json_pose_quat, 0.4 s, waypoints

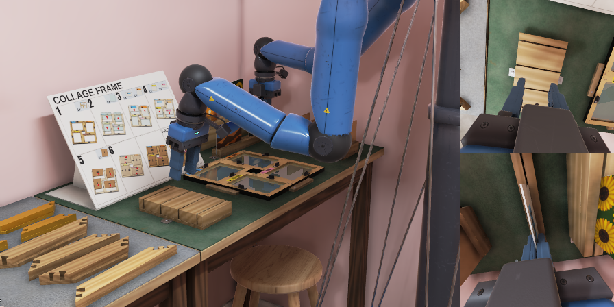R 628 -355 72, 0 0 -100, 100 -1 0, 6. L 425 299 107, 20 0 -98, -1 -100 0, 44. Base. Camera -549 1426 614, 57 -77 -30, -81 -59 -1
{"right": {"position": [0.628, -0.355, 0.072], "rotation": [0.000, 0.710, 0.704, 0.000], "gripper": 0.006}, "left": {"position": [0.425, 0.299, 0.107], "rotation": [0.001, -0.995, 0.004, -0.102], "gripper": 0.044}, "base": [0.000, 0.000, 0.000]}

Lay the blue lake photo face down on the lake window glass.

{"right": {"position": [0.627, -0.353, 0.098], "rotation": [0.000, 0.711, 0.703, 0.000], "gripper": 0.000}, "left": {"position": [0.425, 0.298, 0.106]}}
